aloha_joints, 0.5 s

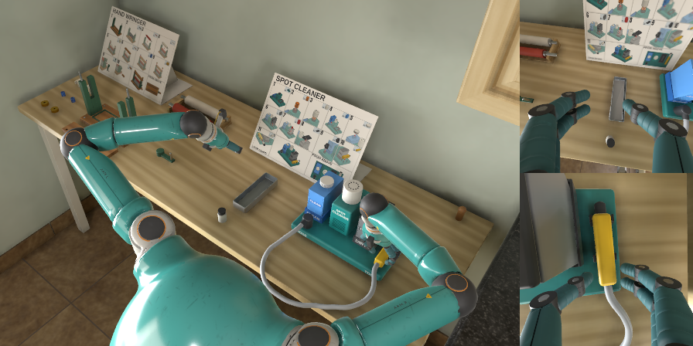R joints 106 57 -77 102 -102 87 -20, 555 -156 72, 23 -14 -96, -3 -99 14, 38, tips 0 -27 145, 12 28 147, -12 28 147. L joints 122 112 -81 131 -98 70 -34, 487 363 244, 62 7 -78, 10 -99 -1, 46, tips 0 32 145, 12 -31 147, -12 -31 146. Torso joints 413. Base. Camera -340 -430 1219, 56 46 -69, 63 -78 0
[2.122, 1.950, -1.407, 2.279, -1.713, 1.230, -0.589, 0.36, 0.000, 0.032, 0.145, 0.012, -0.031, 0.147, -0.012, -0.031, 0.146, 1.856, 0.995, -1.352, 1.773, -1.776, 1.527, -0.355, 0.30, 0.000, -0.027, 0.145, 0.012, 0.028, 0.147, -0.012, 0.028, 0.147, 0.413, 0.000, 0.000, 0.000]

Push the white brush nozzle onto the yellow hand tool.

[2.122, 1.951, -1.408, 2.279, -1.713, 1.230, -0.589, 0.36, 0.000, 0.032, 0.145, 0.012, -0.032, 0.147, -0.012, -0.031, 0.146, 1.905, 1.012, -1.297, 1.982, -1.783, 1.547, -0.267, 0.31, 0.000, -0.029, 0.146, 0.012, 0.029, 0.147, -0.012, 0.028, 0.147, 0.413, 0.000, 0.000, 0.000]
